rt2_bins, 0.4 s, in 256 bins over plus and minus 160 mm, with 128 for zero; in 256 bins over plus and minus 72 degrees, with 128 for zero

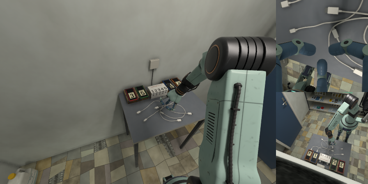R 443 -152 110, 16 37 -92, -40 -83 -40, 24, tips 0 -20 132, 17 10 133, -17 10 132. Base. Camera 49 184 713, 68 -23 -70, -32 -95 0

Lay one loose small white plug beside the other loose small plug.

0 124 117 91 126 129 84 213 128 128 128 128 128 128 128 128 128 128 128 128
